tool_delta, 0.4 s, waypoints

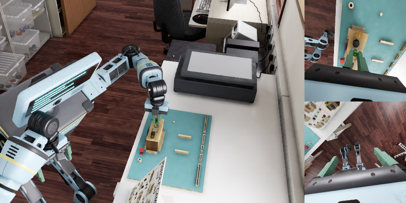R -326 924 731, 0 100 0, -62 0 -79, 110. L 36 1129 1183, 0 100 0, 97 0 -23, 14. Base. Camera 1257, 1 65 76, 100 -1 0

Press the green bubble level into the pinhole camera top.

R500500500 L498500508500500500486 B500500500
